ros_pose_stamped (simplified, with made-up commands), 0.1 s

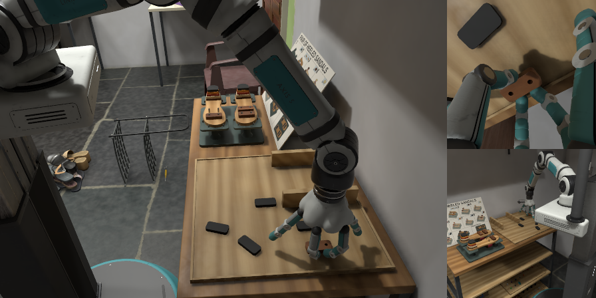R 594 -330 846, 0 0 -100, -19 -98 0, 25, tips 0 -21 147, 94 -31 143, 12 16 147, -12 17 146, -96 -31 142. Base. Camera 297 -762 1442, 17 81 -56, 97 -24 -4
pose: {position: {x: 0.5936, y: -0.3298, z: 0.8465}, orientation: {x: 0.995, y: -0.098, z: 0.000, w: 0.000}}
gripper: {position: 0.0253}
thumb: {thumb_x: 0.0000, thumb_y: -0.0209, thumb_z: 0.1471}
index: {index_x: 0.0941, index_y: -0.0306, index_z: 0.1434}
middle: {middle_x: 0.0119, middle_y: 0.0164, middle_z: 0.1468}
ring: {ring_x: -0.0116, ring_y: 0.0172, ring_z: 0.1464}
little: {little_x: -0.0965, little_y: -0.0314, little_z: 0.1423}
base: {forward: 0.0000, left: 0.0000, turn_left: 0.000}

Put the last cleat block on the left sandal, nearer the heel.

pose: {position: {x: 0.5919, y: -0.3219, z: 0.8602}, orientation: {x: 0.995, y: -0.098, z: 0.000, w: 0.000}}
gripper: {position: 0.0107}
thumb: {thumb_x: 0.0000, thumb_y: -0.0140, thumb_z: 0.1435}
index: {index_x: 0.0937, index_y: -0.0304, index_z: 0.1436}
middle: {middle_x: 0.0094, middle_y: 0.0098, middle_z: 0.1436}
ring: {ring_x: -0.0106, ring_y: 0.0123, ring_z: 0.1436}
little: {little_x: -0.0994, little_y: -0.0328, little_z: 0.1401}
base: {forward: 0.0001, left: 0.0000, turn_left: 0.000}
